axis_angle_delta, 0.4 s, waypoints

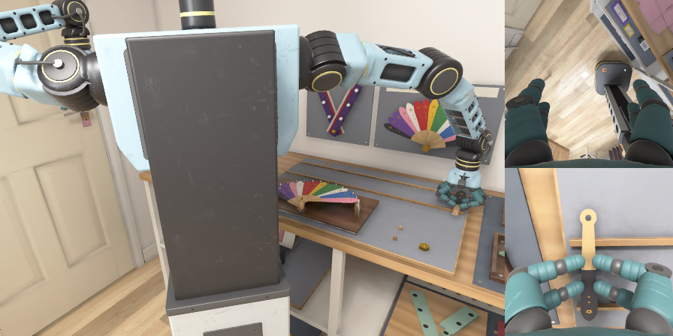R 166 -726 793, 0 0 -100, 72 69 0, 7, tips 19 -12 109, 19 11 109, -19 13 109, -19 -14 108. L 362 306 1165, 0 0 -100, 0 -100 0, 112, tips 19 66 131, 19 -66 131, -19 -66 131, -19 66 131. Base. Camera -574 8 1322, 91 -13 -40, -16 -99 -5

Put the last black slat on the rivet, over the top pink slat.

right position: 0.7 3.9 4.0; rotation: 0.01 0.02 -1.00 8.8; gripper: 0.0; thumb: 0.0 0.2 -0.1; index: 0.0 -0.4 -0.2; middle: 0.0 -0.5 -0.2; ring: 0.0 0.5 -0.2
left position: 0.0 0.0 0.0; rotation: -0.98 -0.18 -0.07 0.1
base: 0.0 0.0 0.0
